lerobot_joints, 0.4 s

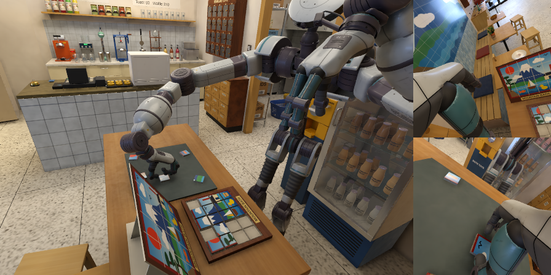R joints 87 33 -97 63 -68 96 45, 682 -243 19, 0 0 -100, -96 29 0, 29, tips 24 24 134, 24 92 135, 9 55 93. L joints 85 55 -38 114 65 -103 42, 648 304 505, 0 0 -100, -100 0 0, 119, tips 22 14 152, 30 -130 154, 6 -130 154. Torso joints 543. Base. Camera 1091 474 666, -60 -65 -47, -75 66 5
{"right_j1.pos": 86.5, "right_j2.pos": 32.8, "right_j3.pos": -97.0, "right_j4.pos": 62.6, "right_j5.pos": -68.3, "right_j6.pos": 96.2, "right_j7.pos": 44.9, "right_grip.pos": 25, "right_thumb_x.pos": 24.4, "right_thumb_y.pos": 23.6, "right_thumb_z.pos": 133.9, "right_index_x.pos": 24.4, "right_index_y.pos": 92.4, "right_index_z.pos": 135.3, "right_middle_x.pos": 8.9, "right_middle_y.pos": 54.6, "right_middle_z.pos": 92.7, "left_j1.pos": 84.8, "left_j2.pos": 55.5, "left_j3.pos": -38.2, "left_j4.pos": 114.2, "left_j5.pos": 65.2, "left_j6.pos": -103.0, "left_j7.pos": 42.2, "left_grip.pos": 100, "left_thumb_x.pos": 21.5, "left_thumb_y.pos": 13.7, "left_thumb_z.pos": 151.9, "left_index_x.pos": 29.9, "left_index_y.pos": -129.6, "left_index_z.pos": 153.6, "left_middle_x.pos": 5.8, "left_middle_y.pos": -130.1, "left_middle_z.pos": 154.5, "t1.pos": 543.4, "forward.pos": 0.0, "left.pos": 0.0, "turn_left.pos": 0.0}

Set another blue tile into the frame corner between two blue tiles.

{"right_j1.pos": 86.1, "right_j2.pos": 32.4, "right_j3.pos": -97.1, "right_j4.pos": 61.8, "right_j5.pos": -68.6, "right_j6.pos": 95.8, "right_j7.pos": 44.5, "right_grip.pos": 19, "right_thumb_x.pos": 24.5, "right_thumb_y.pos": 28.0, "right_thumb_z.pos": 132.9, "right_index_x.pos": 25.6, "right_index_y.pos": 85.8, "right_index_z.pos": 135.3, "right_middle_x.pos": 8.9, "right_middle_y.pos": 53.9, "right_middle_z.pos": 92.0, "left_j1.pos": 84.7, "left_j2.pos": 55.5, "left_j3.pos": -38.2, "left_j4.pos": 114.2, "left_j5.pos": 65.2, "left_j6.pos": -103.0, "left_j7.pos": 42.2, "left_grip.pos": 100, "left_thumb_x.pos": 21.5, "left_thumb_y.pos": 13.7, "left_thumb_z.pos": 151.9, "left_index_x.pos": 29.9, "left_index_y.pos": -129.6, "left_index_z.pos": 153.6, "left_middle_x.pos": 5.8, "left_middle_y.pos": -130.1, "left_middle_z.pos": 154.5, "t1.pos": 543.5, "forward.pos": 0.1, "left.pos": 0.0, "turn_left.pos": 0.0}
